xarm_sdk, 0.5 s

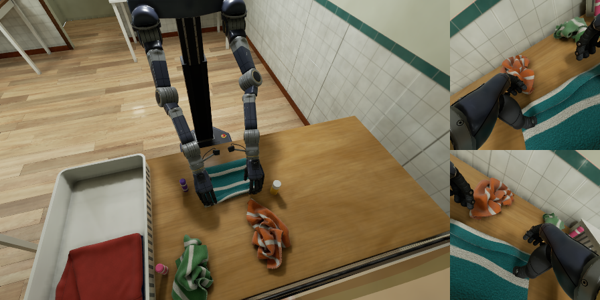R 758 -86 853, 17 17 -97, 99 0 17, 68, tips 15 6 125, 21 88 125, 4 88 126, -13 88 122, -27 89 109. L 758 92 854, 17 -18 -97, -98 0 -17, 68, tips 15 -5 124, 21 -88 125, 4 -89 125, -12 -88 122, -28 -90 109. Base. Camera 1154 -122 1733, -58 15 -80, 26 96 -1
right.set_servo_cartesian([757.7, -86.0, 853.0, 170.0, -9.7, 91.4])
right.set_gripper_position(599)
right.move_thumb(14.9, 5.5, 124.6)
right.move_index(21.3, 88.3, 125.4)
right.move_middle(3.8, 88.2, 125.5)
right.move_ring(-12.5, 88.4, 121.5)
right.move_little(-27.0, 89.2, 109.1)
left.set_servo_cartesian([758.5, 92.5, 854.4, -169.8, -10.0, -91.9])
left.set_gripper_position(601)
left.move_thumb(14.8, -5.5, 124.1)
left.move_index(21.0, -88.1, 125.3)
left.move_middle(3.7, -88.6, 124.9)
left.move_ring(-12.4, -88.2, 121.6)
left.move_little(-27.7, -89.6, 109.1)
base.move(0.0, 0.0, 0.0)

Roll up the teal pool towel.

right.set_servo_cartesian([755.7, -85.7, 854.5, 170.0, -9.7, 91.5])
right.move_thumb(14.7, 5.1, 124.2)
right.move_index(21.3, 88.0, 125.4)
right.move_middle(3.8, 88.2, 125.6)
right.move_ring(-12.4, 88.3, 121.1)
right.move_little(-27.3, 90.9, 108.6)
left.set_servo_cartesian([757.4, 91.3, 854.6, -169.8, -10.0, -91.9])
left.set_gripper_position(602)
left.move_thumb(15.3, -4.7, 124.3)
left.move_index(21.4, -87.9, 125.0)
left.move_ring(-12.7, -87.7, 122.1)
left.move_little(-27.7, -90.2, 109.2)
